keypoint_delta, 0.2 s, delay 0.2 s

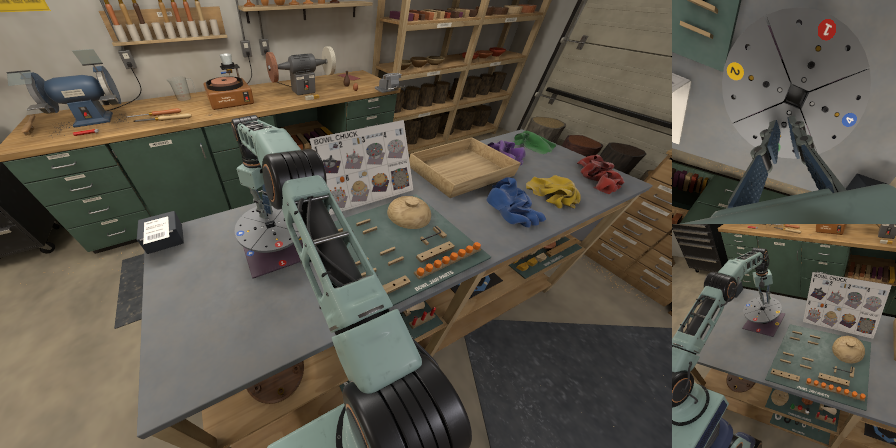R -237 585 693, -1 100 0, -45 0 -89, 18. Base. Camera 716, 0 68 73, 100 0 0

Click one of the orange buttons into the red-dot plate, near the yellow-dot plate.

R500489500502500504498500496 B500500500
